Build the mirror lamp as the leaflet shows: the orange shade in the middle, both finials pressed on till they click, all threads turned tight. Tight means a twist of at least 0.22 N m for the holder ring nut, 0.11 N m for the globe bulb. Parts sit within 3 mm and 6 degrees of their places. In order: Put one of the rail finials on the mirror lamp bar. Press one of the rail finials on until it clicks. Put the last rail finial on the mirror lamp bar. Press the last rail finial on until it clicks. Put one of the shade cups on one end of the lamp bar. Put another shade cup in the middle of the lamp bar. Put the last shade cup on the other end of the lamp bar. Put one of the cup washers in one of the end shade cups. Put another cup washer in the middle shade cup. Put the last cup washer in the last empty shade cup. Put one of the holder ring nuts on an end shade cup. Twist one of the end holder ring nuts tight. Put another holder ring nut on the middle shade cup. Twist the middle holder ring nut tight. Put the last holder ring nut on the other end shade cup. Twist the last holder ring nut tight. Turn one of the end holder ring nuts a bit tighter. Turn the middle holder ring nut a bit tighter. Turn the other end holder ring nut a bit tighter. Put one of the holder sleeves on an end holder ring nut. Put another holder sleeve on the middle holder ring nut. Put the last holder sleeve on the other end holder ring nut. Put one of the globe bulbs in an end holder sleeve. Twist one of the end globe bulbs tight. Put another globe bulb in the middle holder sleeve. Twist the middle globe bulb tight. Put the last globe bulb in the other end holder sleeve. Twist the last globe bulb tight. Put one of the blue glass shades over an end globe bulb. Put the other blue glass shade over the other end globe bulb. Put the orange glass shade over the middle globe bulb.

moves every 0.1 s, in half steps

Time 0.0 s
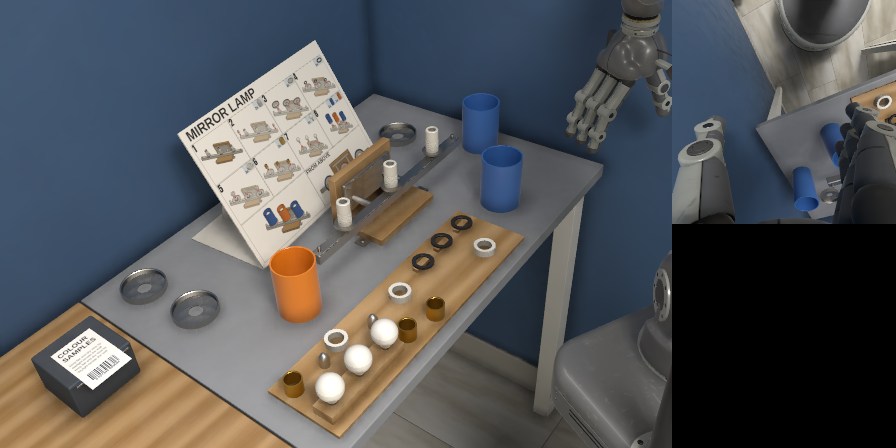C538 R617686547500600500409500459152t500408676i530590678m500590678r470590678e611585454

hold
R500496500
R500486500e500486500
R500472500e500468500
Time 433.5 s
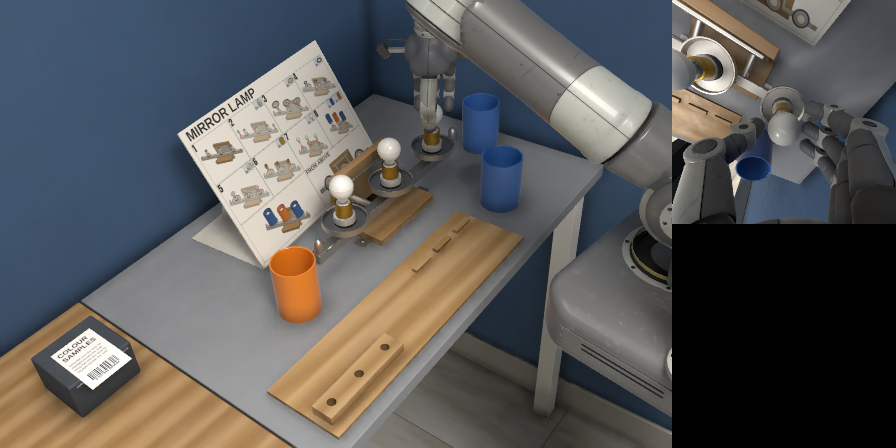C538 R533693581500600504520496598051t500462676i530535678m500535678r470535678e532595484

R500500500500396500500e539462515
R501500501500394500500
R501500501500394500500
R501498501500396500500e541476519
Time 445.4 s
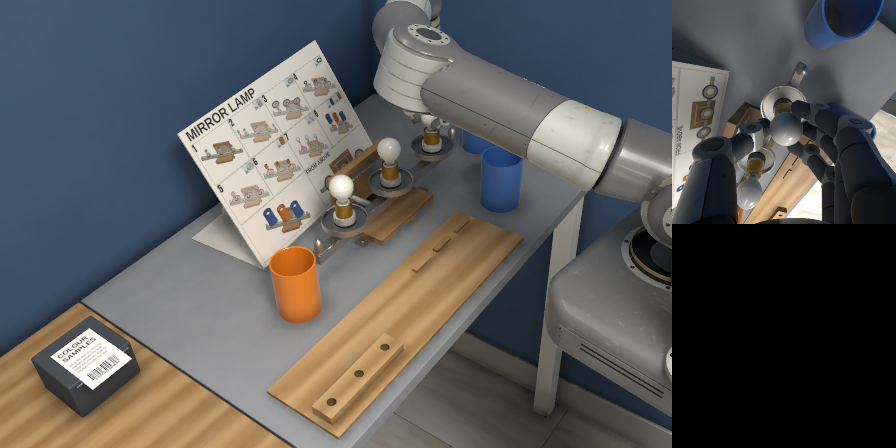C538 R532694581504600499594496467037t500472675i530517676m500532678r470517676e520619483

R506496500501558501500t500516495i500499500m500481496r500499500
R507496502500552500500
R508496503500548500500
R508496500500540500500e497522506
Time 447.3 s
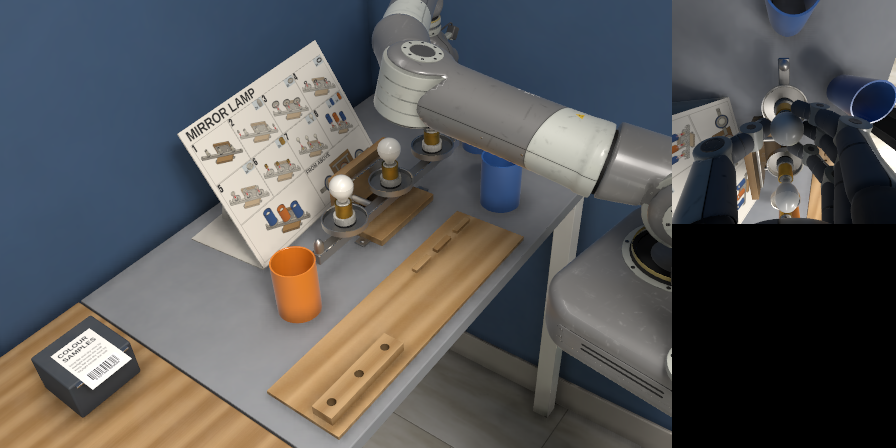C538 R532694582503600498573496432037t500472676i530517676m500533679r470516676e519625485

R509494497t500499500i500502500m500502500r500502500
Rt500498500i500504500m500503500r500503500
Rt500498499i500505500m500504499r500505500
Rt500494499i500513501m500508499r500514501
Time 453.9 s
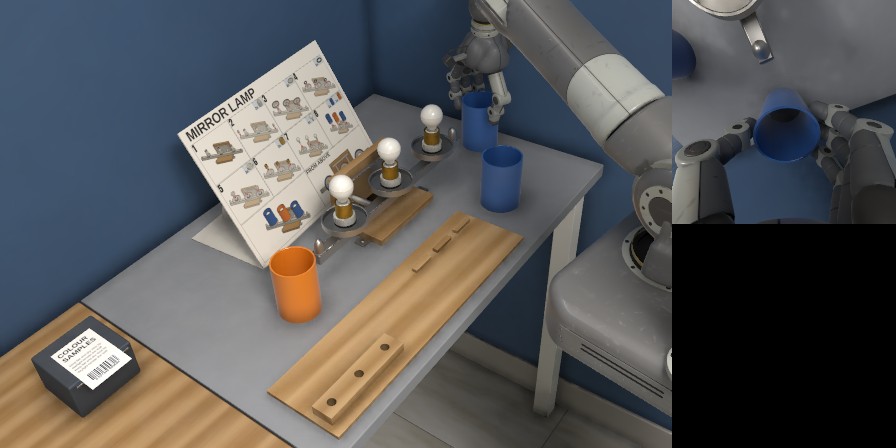C538 R563711613498600503457497590074t500453676i530541678m500550678r470541678e558609518

R500448500i500495499
R500426500
R500410497
R496400493
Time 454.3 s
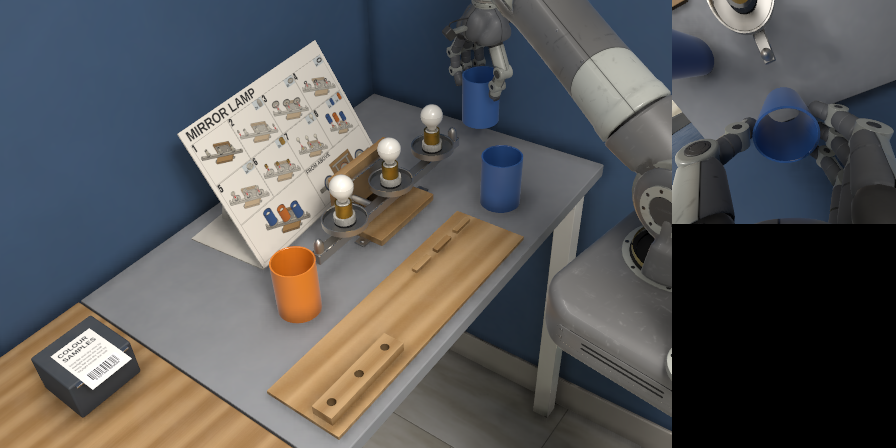C538 R563695613498600503457496590074t500453676i530540678m500550678r470540678e560602515

R490398487
R481400480e494462470
R472406468
R463414458499500499500
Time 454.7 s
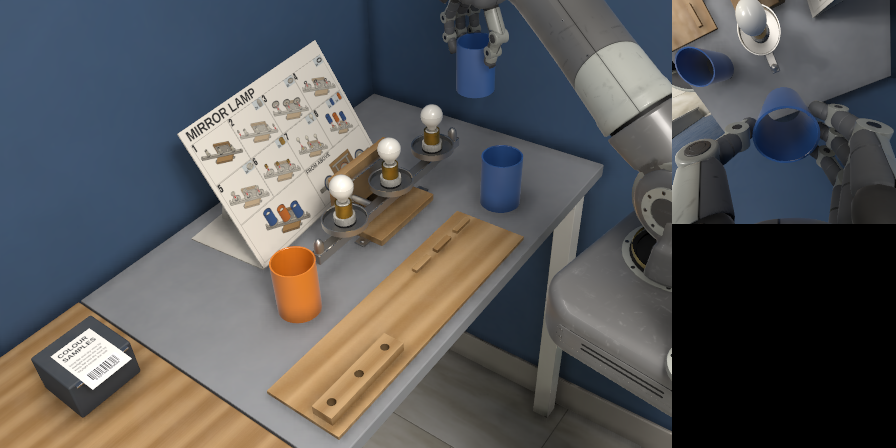C538 R558671607498600504457496590074t500453676i530540678m500550678r470540678e559592508

R454422450
R446442441
R435464432
R431482428
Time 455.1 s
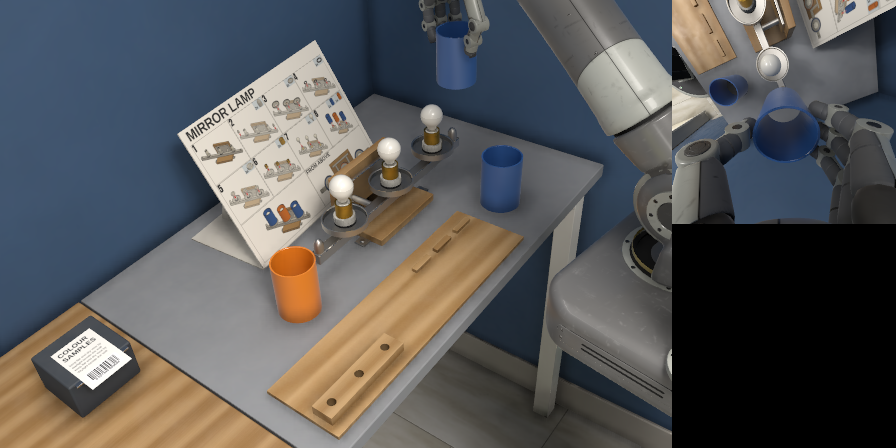C538 R546660594498600503457496590074t500453676i530540678m500550678r470540678e555582495

R431494431e469474439
R443502441e471484450
R456508457
R476512475
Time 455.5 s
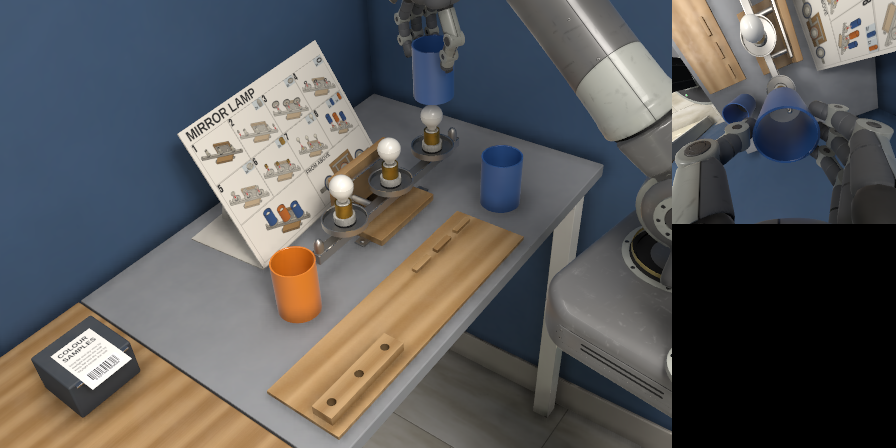C538 R534661582499600503457496590074t500453676i530540678m500550678r470540678e549577483

R490512490
R499508499
R499504499
hold
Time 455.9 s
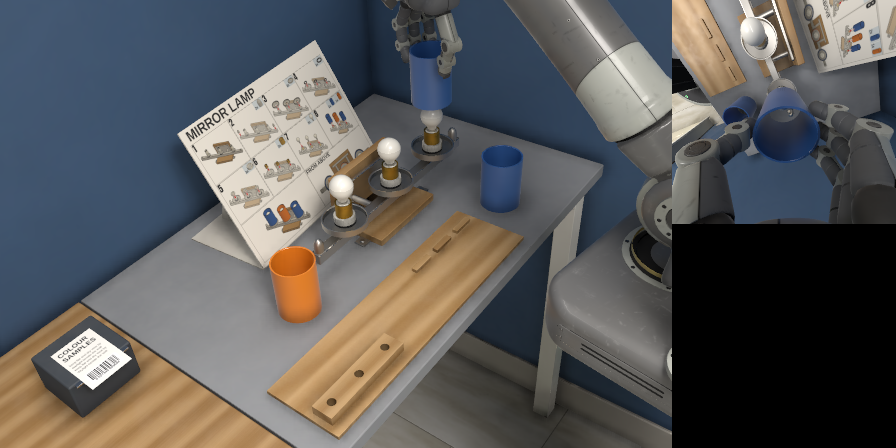C538 R534663581499600503457497590074t500453676i530540678m500550678r470540678e549577483

hold
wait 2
R501508499
R502520496
R500540497
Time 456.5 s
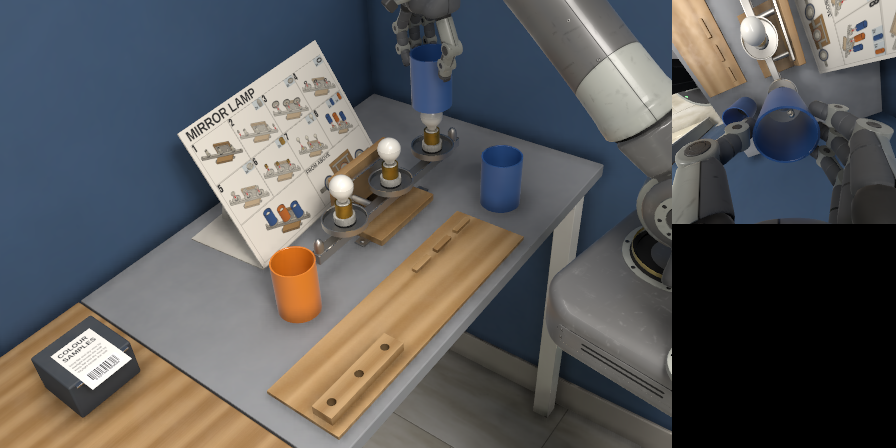C538 R534665581499600503457497590074t500453676i530540678m500550678r470540678e548578483

R500554500
R501564501
R500564500
R501560499
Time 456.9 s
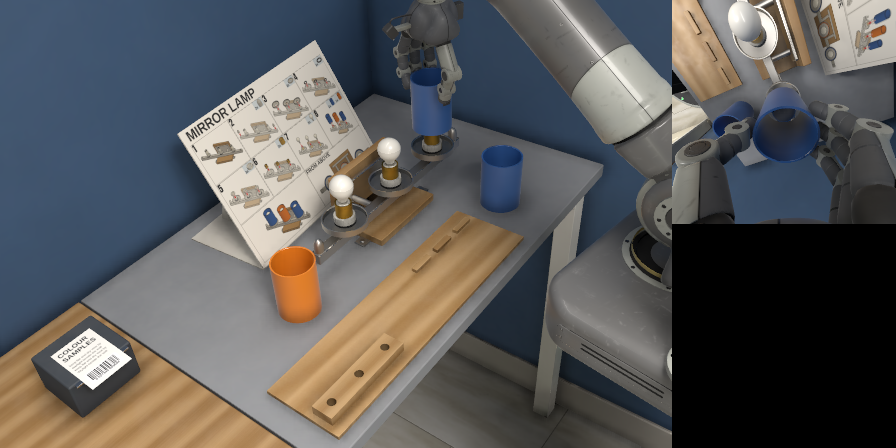C538 R533679581499600502457497590074t500453676i530540678m500550678r470540678e546581485

R501552499
R501536499e487514504
R500522500501500501500
R500516500
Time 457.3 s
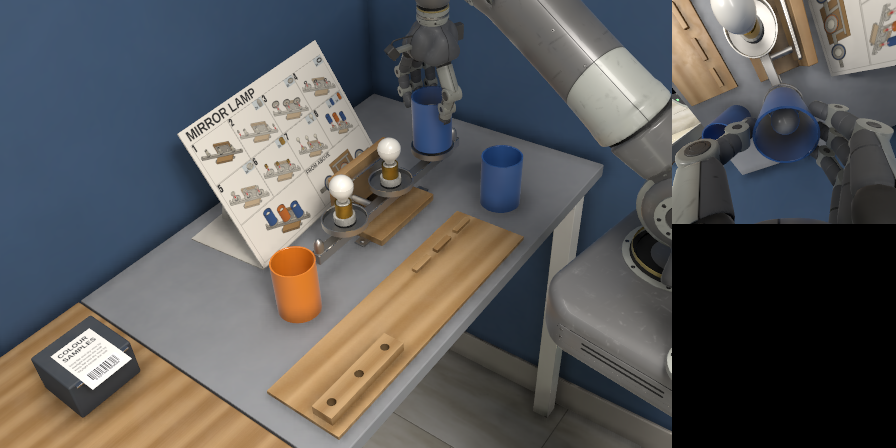C538 R534687581499600503457497590074t500453676i530540678m500550678r470540678e543584486

R500514500
R500512500
R500510500
hold
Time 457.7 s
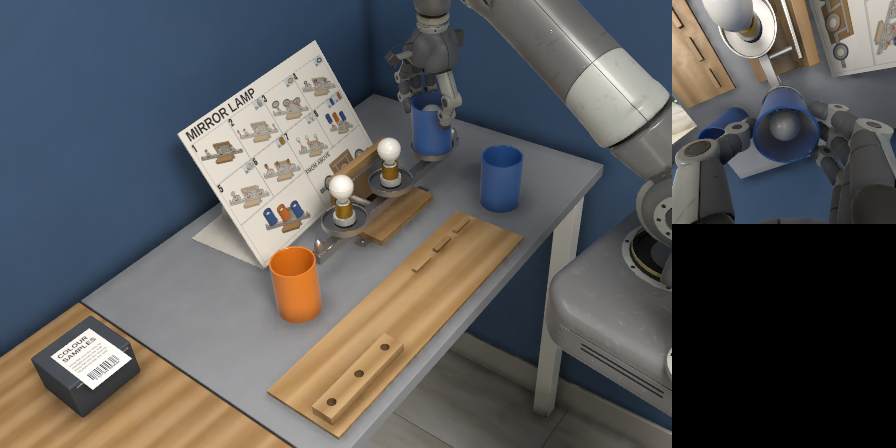C538 R534691581498600503457496590074t500453676i530540678m500550678r470540678e543586487

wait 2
Rt500508499i500498500m500492500r500498500
R500498500t500499500i500499500m500499500r500499500
R500492500t500498500i500502500m500501500r500502500
R500482500t500498500i500503500m500503500r500503500
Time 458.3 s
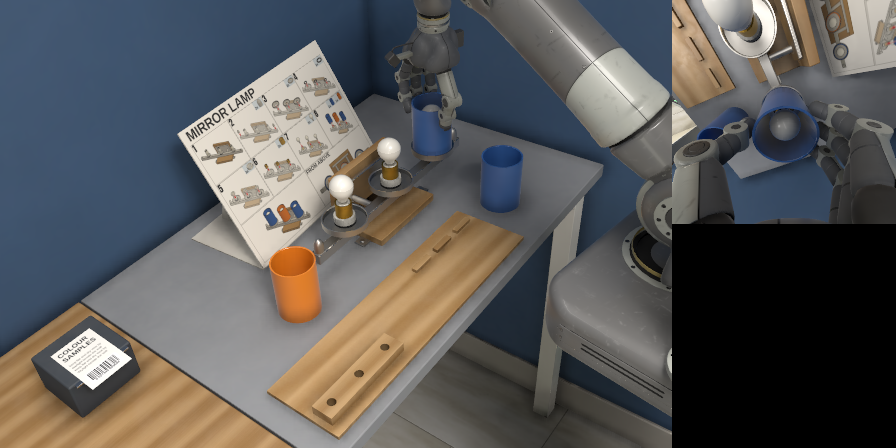C538 R534691581498600503457496590077t500451676i530541678m500551678r470541678e543585487

R501454499t500497500i500504500m500504500r500504500
R503432497t500493500i500511500m500508500r500512500
R513434488t500492500i500513500m500508500r500513500
R530454477m500504500
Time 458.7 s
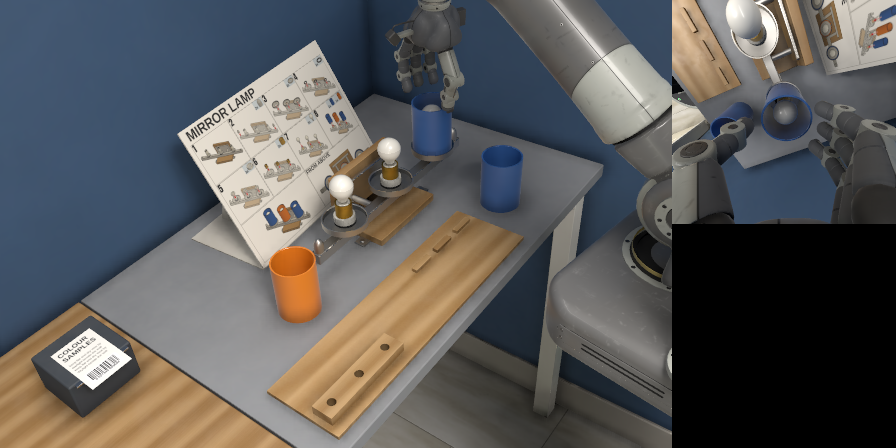C538 R535678580498600504457496590090t500445676i530551678m500558679r470551678e546580484

R556480460m500498499e522462465
R579500447
R589510443
R589514445499502499500m500499500
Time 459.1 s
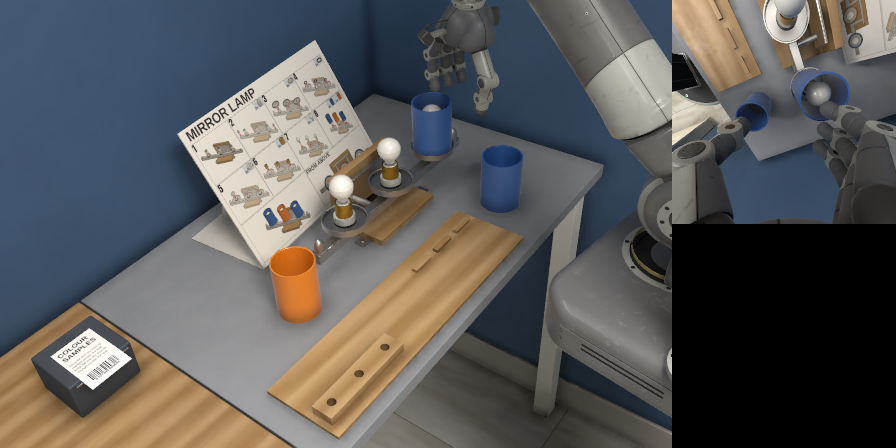C538 R551677569498600504457496590091t500442676i530556678m500556678r470555678e554570475

R583528451
R570546458
R546568473e497508511
R519584490e478526529
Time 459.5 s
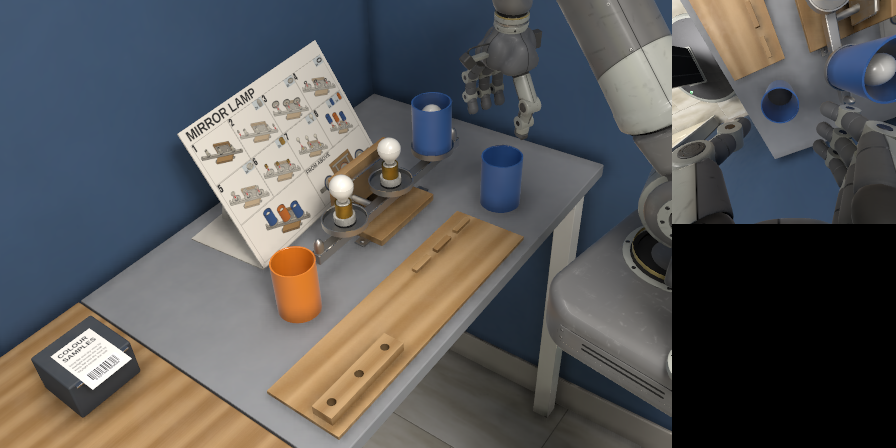C538 R566687560498600503458496590090t500442676i530556678m500556678r470555678e558566474

R503576497e477528531
R501554499e484520524
R501530499e491512514
R500516500e496506507
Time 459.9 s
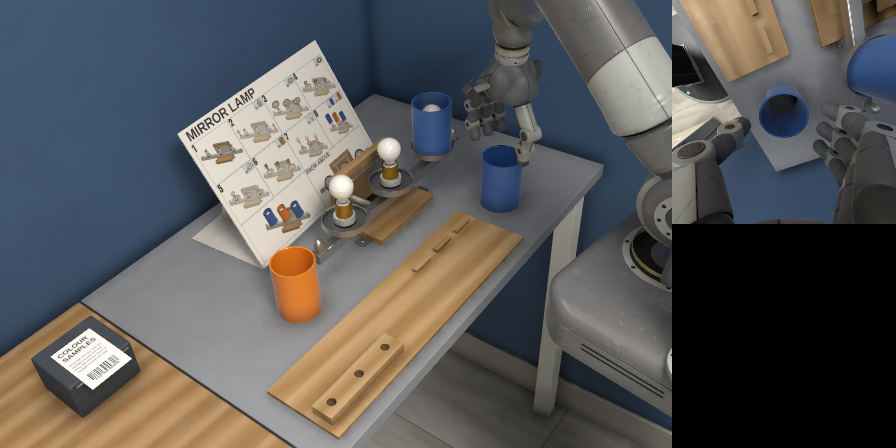C538 R567700560499600503457497590090t500442676i530556678m500556678r470555678e555571480

R499508501e497502503
hold
hold
hold
hold
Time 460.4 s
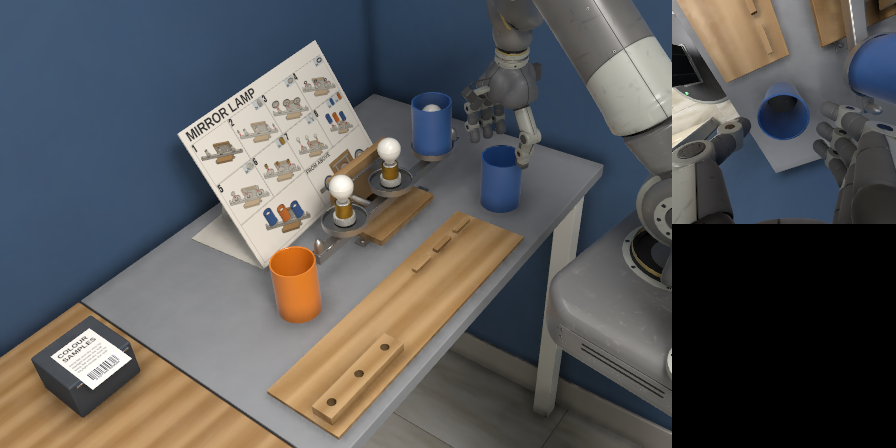C538 R566701560499600503458497590090t500442676i530556678m500556678r470555678e554572480

R496516498
R494534497
R497542500
R500542500
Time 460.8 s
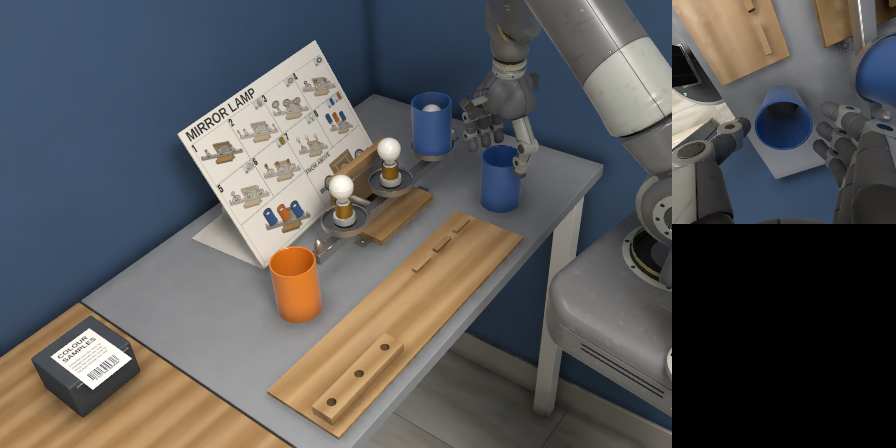C538 R566707560499600503457497590090t500442676i530556678m500556678r470556678e553574483

R501530499501500501500
R499518499
R500508500
hold
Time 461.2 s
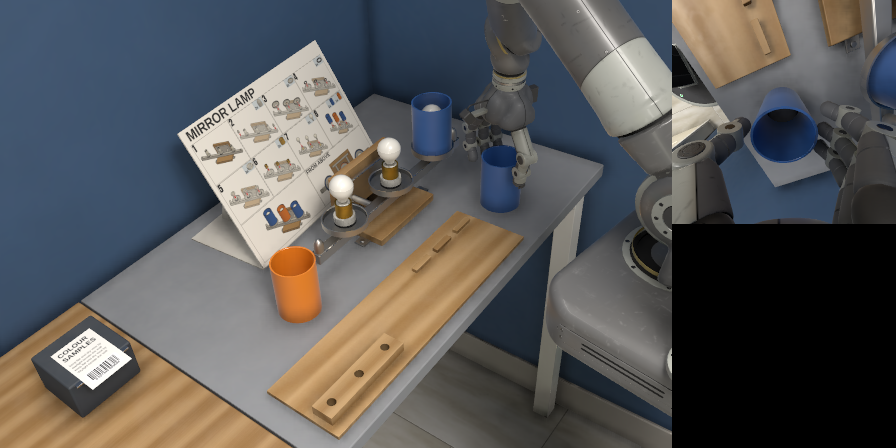C538 R566712559498600503457496590090t500442676i530556678m500556678r470555678e552576485

hold
hold
Rt500508500i500491500m500491500r500491500
Rt500512500i500487500m500488500r500488500
Rt500512500i500488500m500488500r500488500
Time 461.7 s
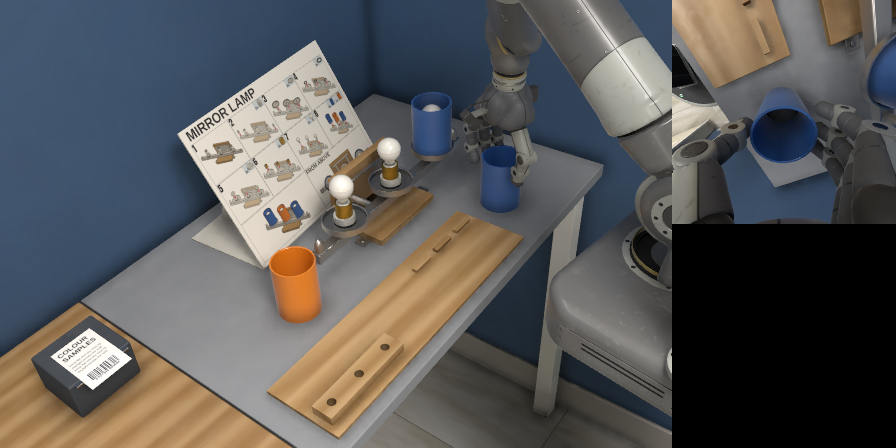C538 R566712560498600503458496590077t500448676i530546678m500549678r470547678e552576485

Rt500501500i500495500m500499500r500495500
Rt500504499i500501500m500497500r500501500
Rt500510499i500499500m500494500r500499500
Rt500515498i500497499m500491499r500496499
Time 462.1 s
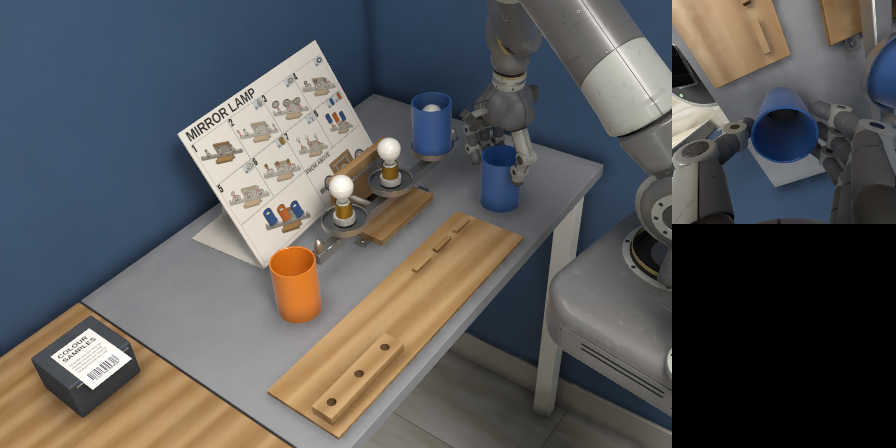C538 R566712559498600503458496590077t500450676i530544678m500549678r470545678e552576485

hold
R500494500t500515498i500494499m500485498r500494499
R500482500t500515498i500493500m500483499r500494500
R500464500i500494500
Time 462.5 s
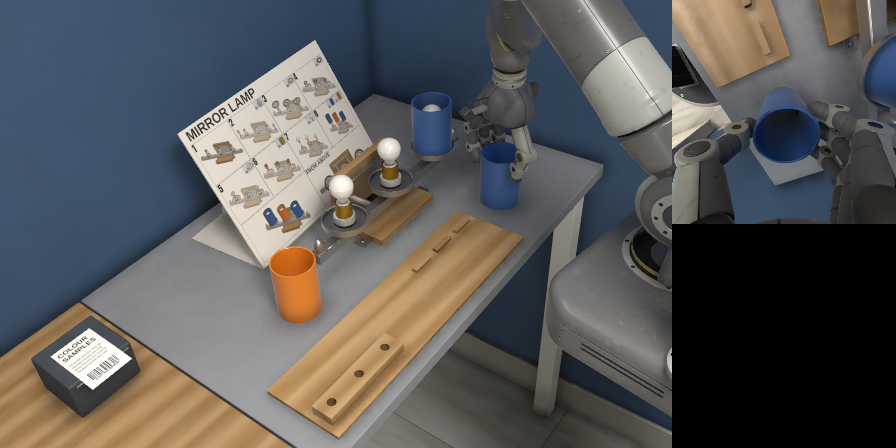C538 R566709559498600503458496590075t500452676i530541677m500550678r470541678e553576485

R500446500
R500426500m500483498e511472462
R500408500
R490400496
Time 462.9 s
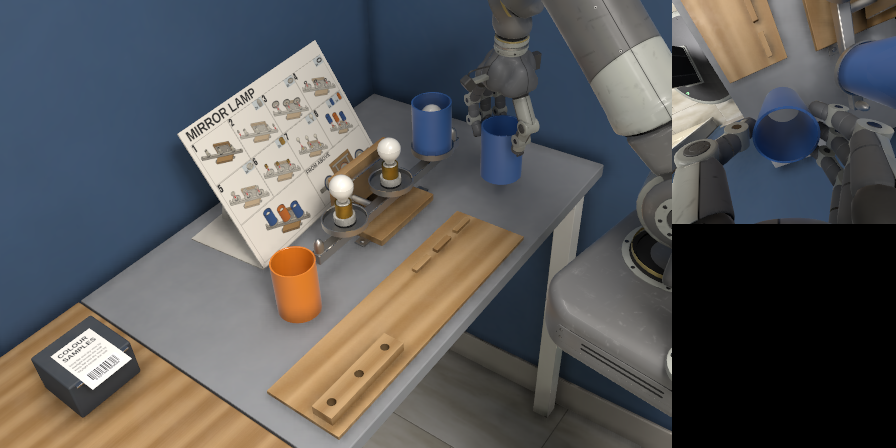C538 R565692559498600504458496590075t500452676i530541678m500550678r470540678e556569477

R478400491
R455414482
R430436470
R412452463e491490450
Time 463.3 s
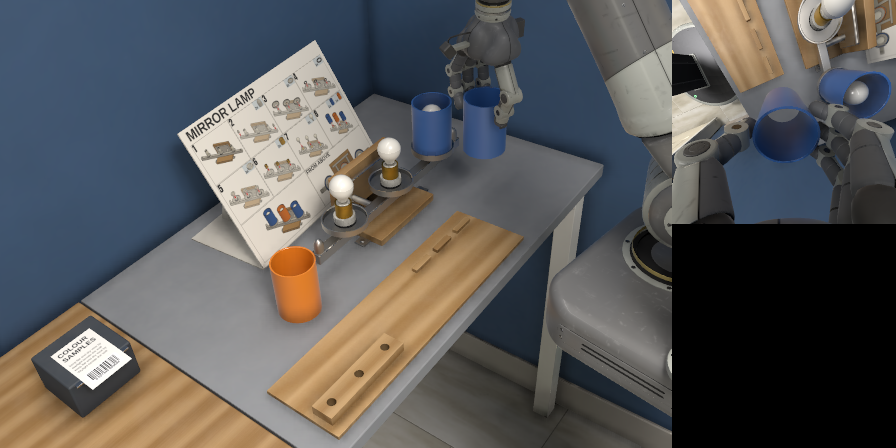C538 R553675554498600504458496590075t500452676i530541678m500550678r470540678e560562465

R406462460e484496454
R406468460
R409470460
R409468460
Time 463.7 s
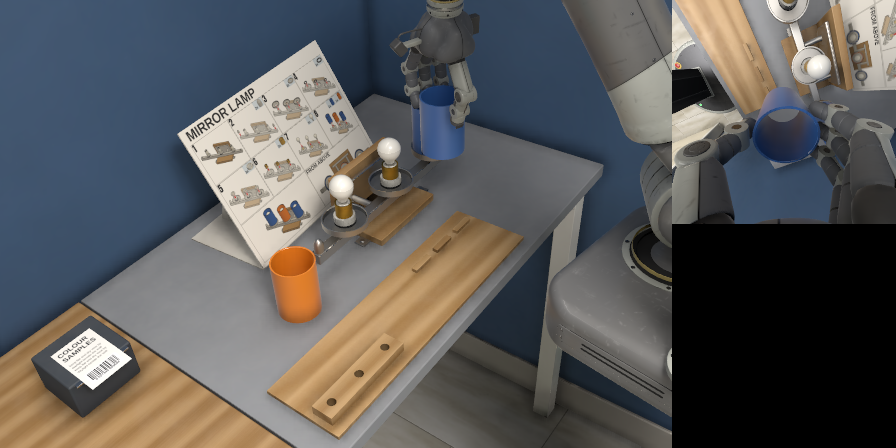C538 R533668545498600504458496590075t500452676i530541678m500550678r470540678e558561455

R407468461
R407468461
R409468460e478510474
R409468460e474512475
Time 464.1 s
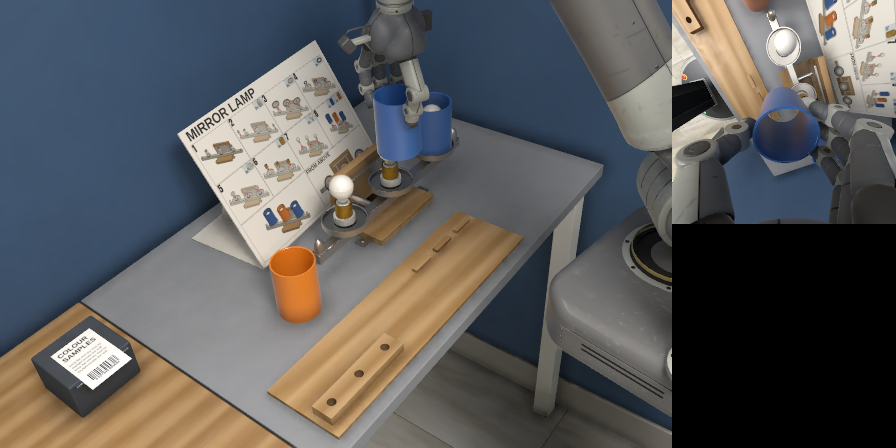C538 R512661536499600504458496590075t500452676i530541678m500550678r470540678e554562449

R408470458e474512481
R410470461e473514484
R415470463
R429484469
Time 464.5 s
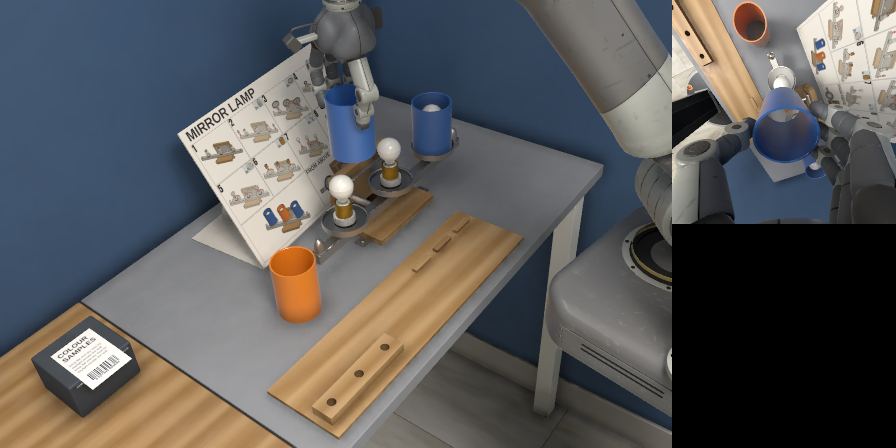C538 R492654528499600504457496590075t500452676i530541678m500550678r470540678e548565445

R452506479
R473524490
R490536496
R500534500
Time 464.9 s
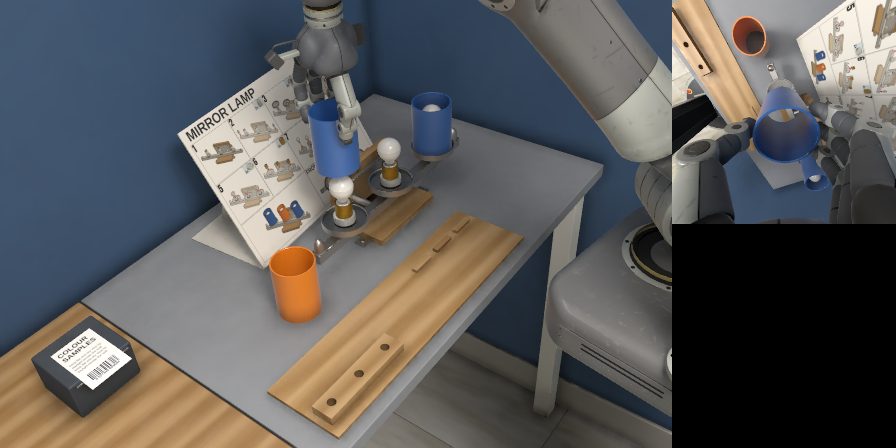C538 R487659525499600503458496590075t500452676i530541678m500550678r470540678e544568444

R501524501
R501512501
hold
R501498499
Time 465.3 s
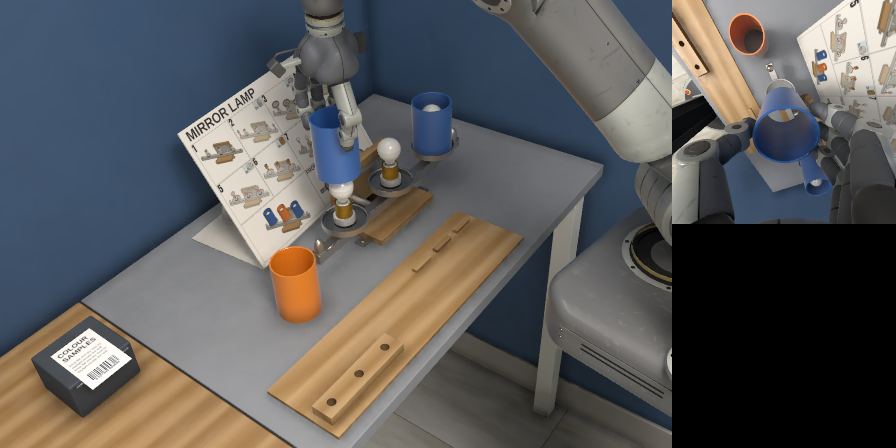C538 R487663526498600503458496590075t500452676i530541678m500550678r470540678e543569445

hold
hold
hold
R503508500
R504520502
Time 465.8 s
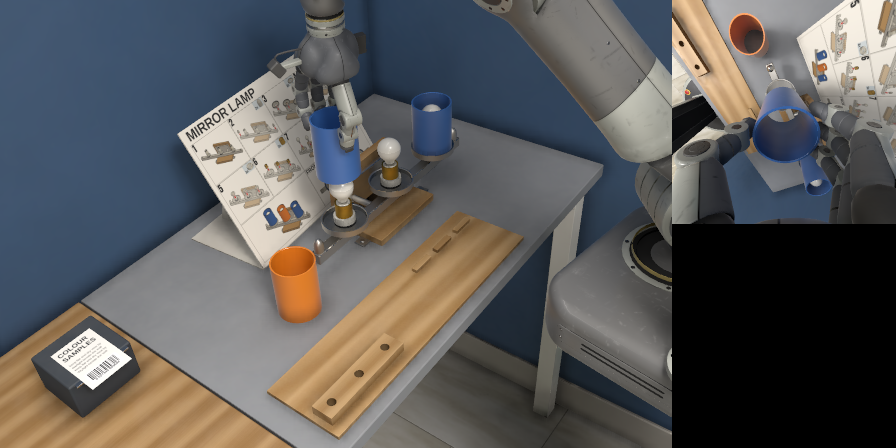C538 R487664525498600503458496590075t500452676i530541678m500550678r470540678e543569444

R503538500
R501554499e477518500
R500564500
R500564500
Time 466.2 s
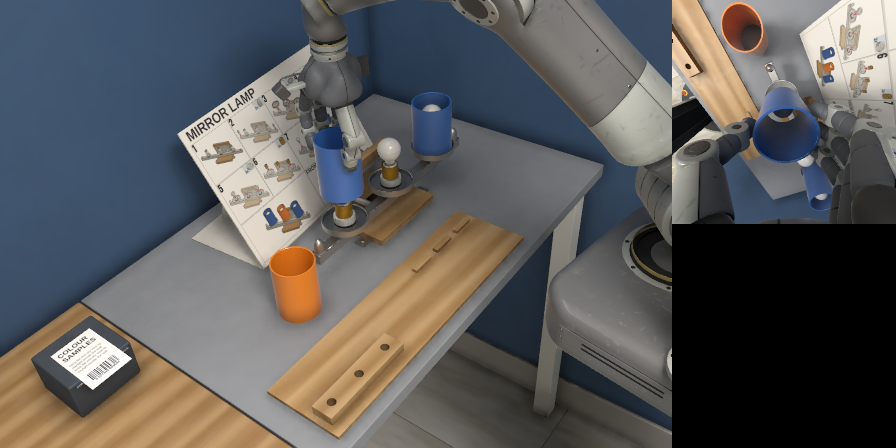C538 R488673525498600503457496590075t500452676i530541678m500550678r470540678e539572445

R501560501
R503552500
R501538499
R500522500500498500500
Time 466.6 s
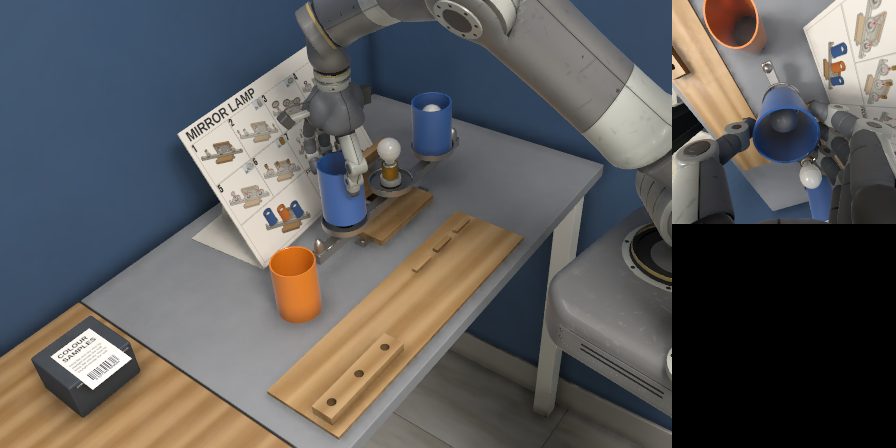C538 R488687525498600503457496590075t500452676i530541678m500550678r470540678e535576446

R500516500
R500514500500500500500
R500512500
R501508499
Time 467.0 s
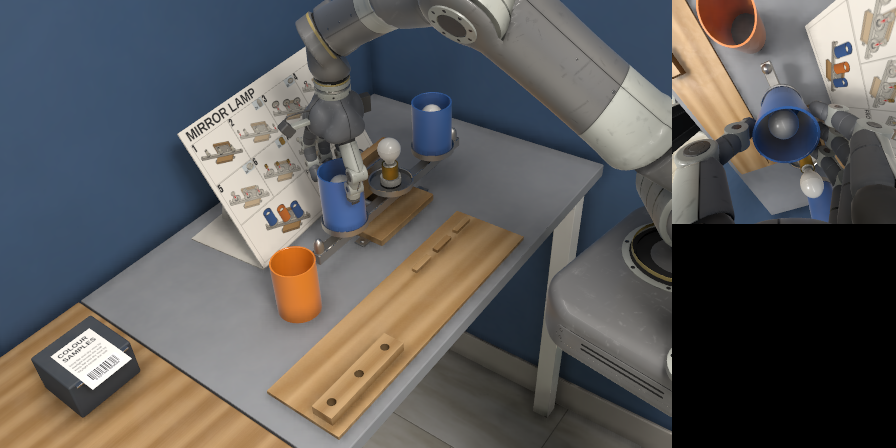C538 R487691525499600503457497590075t500452676i530541678m500550678r470540678e533578447

R501504499
hold
hold
Rt500507500i500498500m500492500r500498500
R500498500t500501500i500500501m500500501r500500501
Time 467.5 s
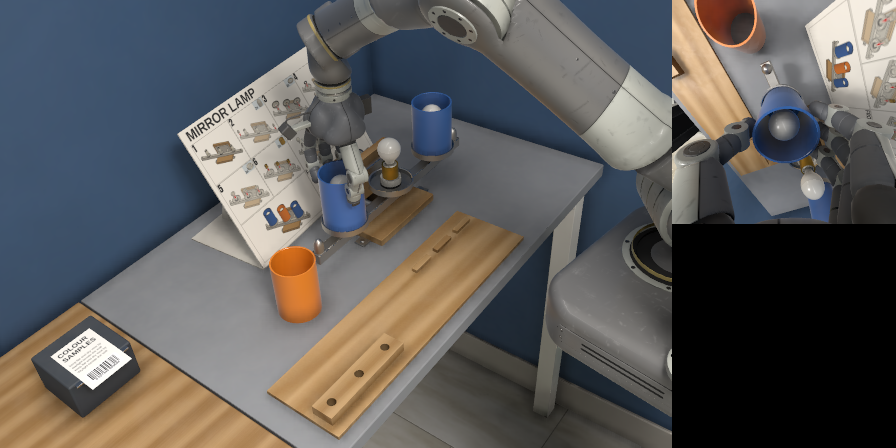C538 R488691525498600503457496590075t500452676i530541678m500550678r470540678e533577447

R500494500t500499500i500502500m500502500r500502500
R500484500t500498500i500503500m500502500r500503500
R500454500t500496499i500504499m500503499r500504499
R499432499t500492500i500511500m500507500r500512500e519480488
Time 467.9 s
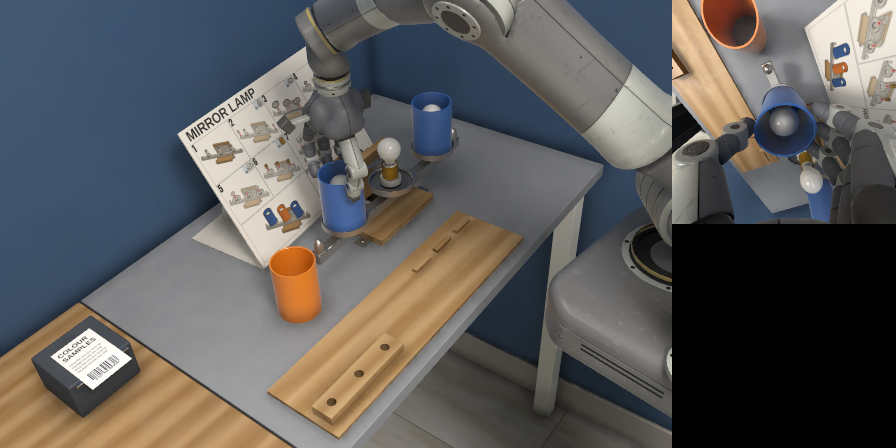C538 R487686525498600503457496590081t500449676i530544678m500553679r470543678e535575446

R488438481t500490500i500512500r500513500
R473456460t500494500m500503500
R455482435m500498499
R445502420i500502500
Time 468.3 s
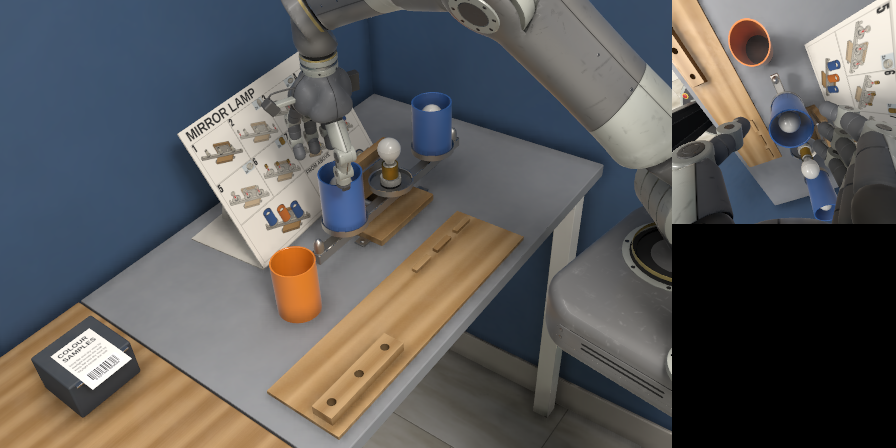C538 R482676517498600503457496590093t500441676i530555678m500557678r470556678e538573440

R441510412
R441512412e488514453
R445524420e481522457
R453544431
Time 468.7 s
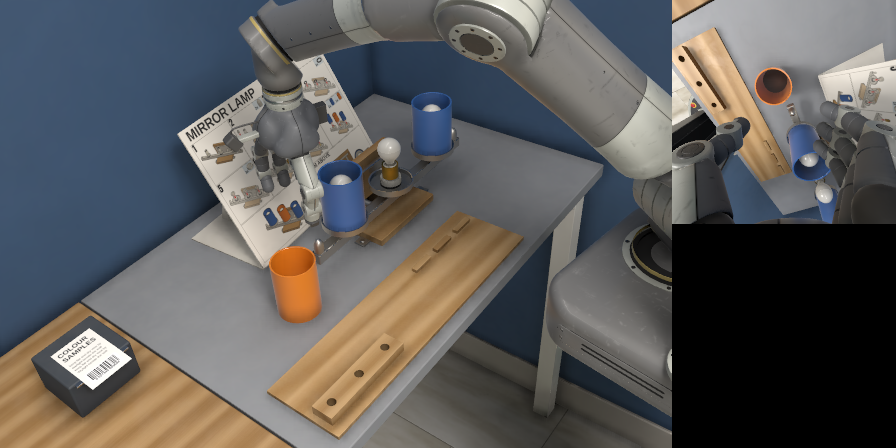C538 R469680498499600503457496590091t500441676i530556678m500556678r470556678e535576430

R473568460
R490582484
R499574499t500501500
R501554501
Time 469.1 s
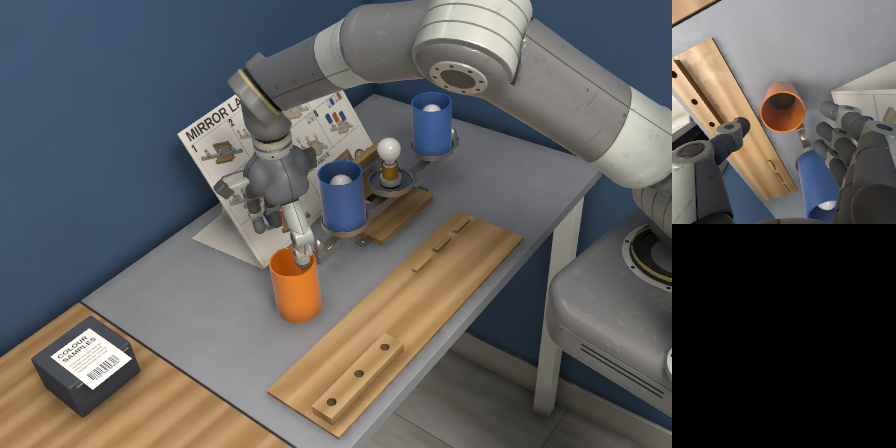C538 R465696492499600503457497590091t500441676i530556678m500556678r470556678e529583428

R500532500
R501516501
R501506501
hold
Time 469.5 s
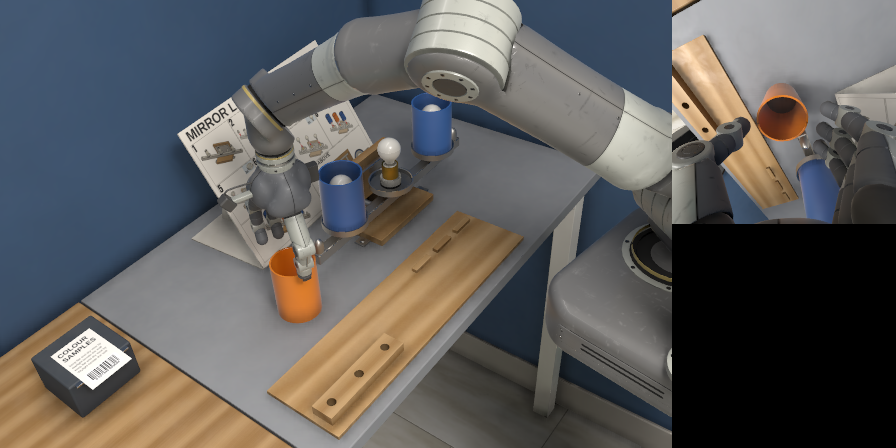C538 R465701492499600503457497590091t500442676i530556678m500556678r470556678e527584429

hold
hold
R500500500
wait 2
R501516499
R501534499e486518497
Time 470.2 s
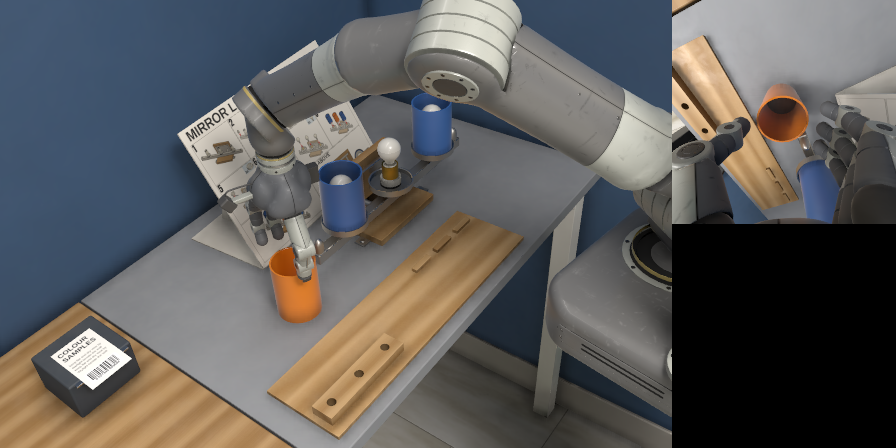C538 R465702492498600503457497590091t500442676i530556678m500556678r470556678e527585429

R500544500e482524498
R500542500
R501530501
R501518501
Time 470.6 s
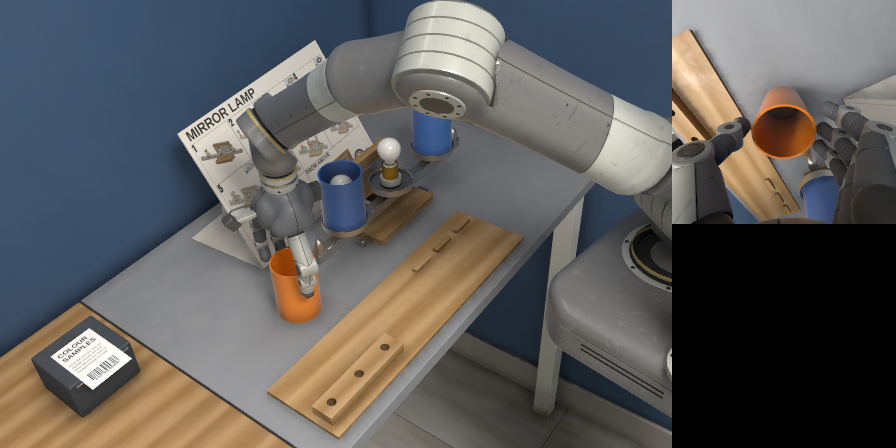C538 R465711492499600503457497590091t500442676i530556678m500556678r470556678e524589429

hold
R499502499
R500500500
hold
Rt500505500i500495500m500495500r500496500
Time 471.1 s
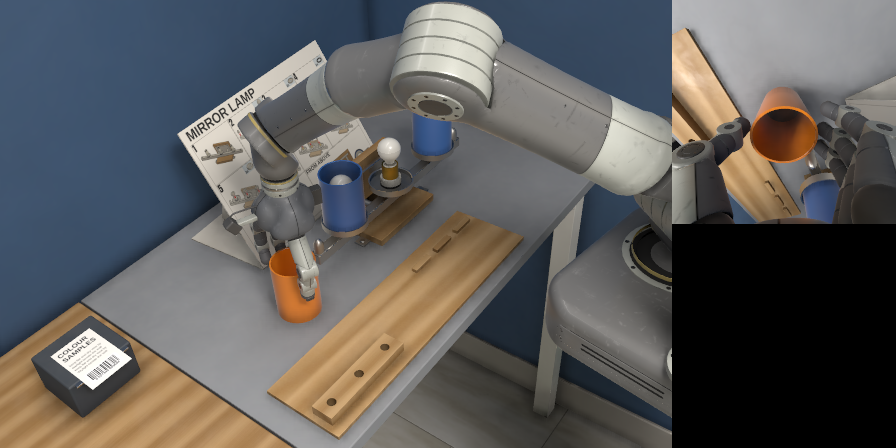C538 R465712492499600503457497590091t500442676i530556678m500556678r470556678e523590429

Rt500512500i500488500m500488500r500488500
Rt500512500i500488500m500488500r500488500
Rt500512500i500488500m500488500r500488500
Rt500502500i500501500m500499500r500501500
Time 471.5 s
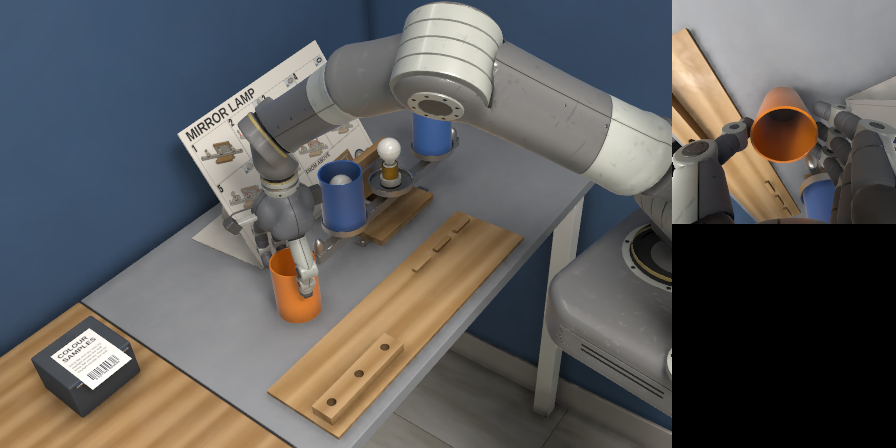C538 R465712492499600503457496590076t500449676i530545678m500548678r470545678e523590429

Rt500507499i500501500m500495500r500501500
Rt500513498i500499499m500492499r500499499
Rt500514498i500496499m500490499r500496499
R500498500t500515498i500493499m500487499r500493499
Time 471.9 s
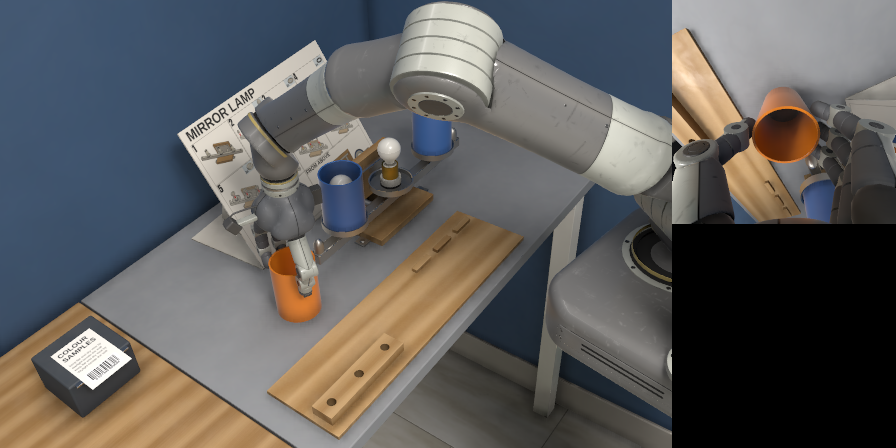C538 R465712492498600503457496590075t500452675i530542677m500550678r470543677e523590429

R500488500t500515499i500494500m500484499r500494500
R500474500t500515498i500494500m500482498
R500454500
R503434500m500483498
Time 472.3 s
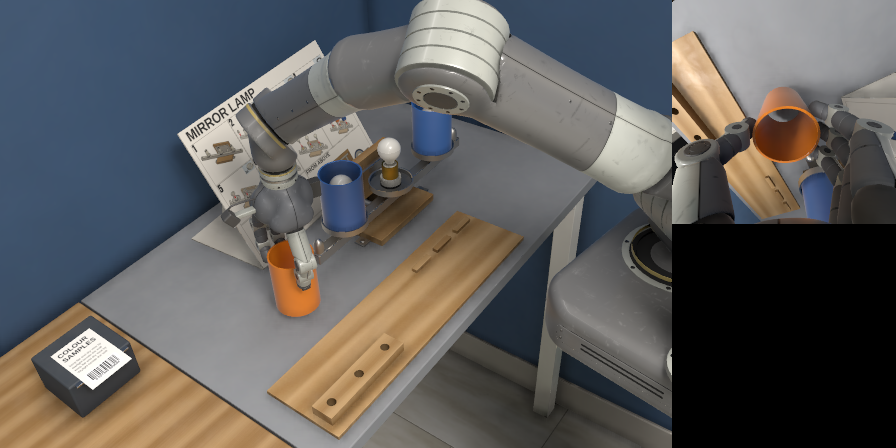C538 R465708492498600503457496590074t500453676i530541678m500550678r470541678e525587429

R501412501
R500398500e534464492
R500392500e534464492
R500392500e534464498
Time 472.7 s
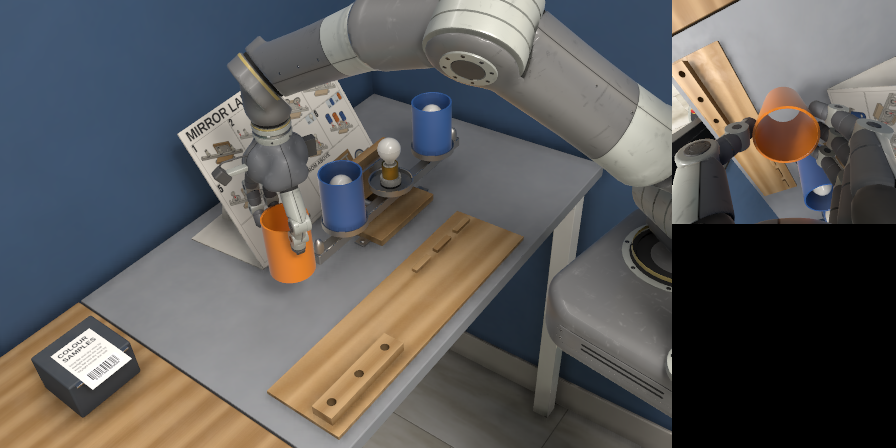C538 R465685492498600503457496590074t500453676i530541678m500550678r470541678e533578427

R503390506e534466504
R508394511
R522404529
R536418549
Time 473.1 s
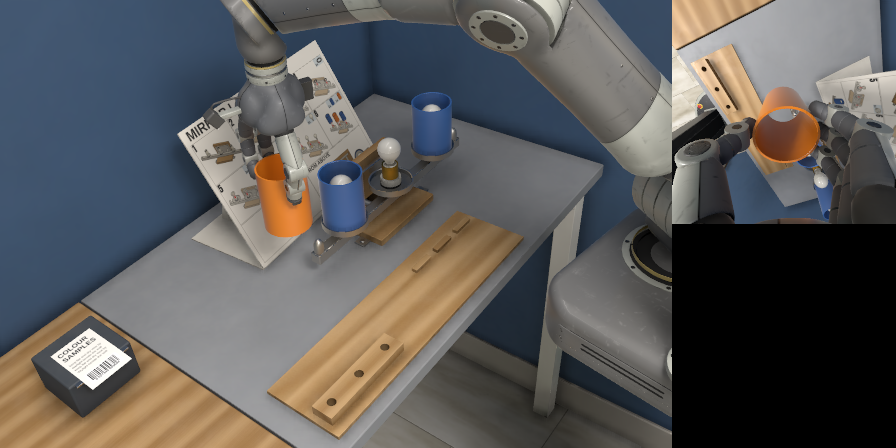C538 R467662495498600503457496590074t500453676i530541678m500550678r470541678e541570429

R551446570
R559474582
R563492586e508494537
R563500586e503498535
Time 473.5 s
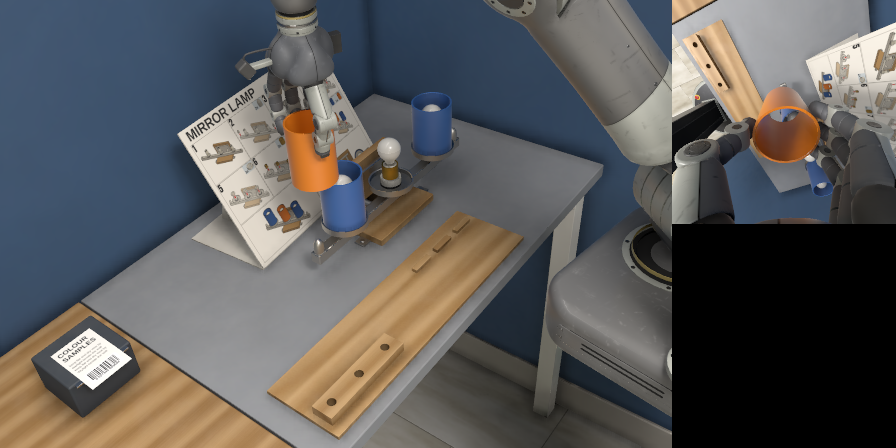C538 R480655512498600503457497590074t500453676i530541678m500550678r470541678e546567437

R565502585e503498538
R565502588
R565502588
R563502586
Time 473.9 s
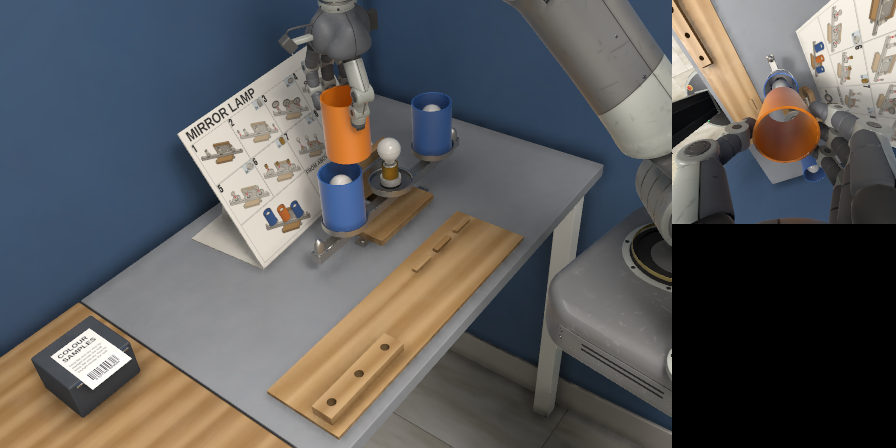C538 R494655531498600503457497590074t500453676i530541678m500550678r470541678e547567447

R565502585
R562502582
R552502572e495512541
R540506553
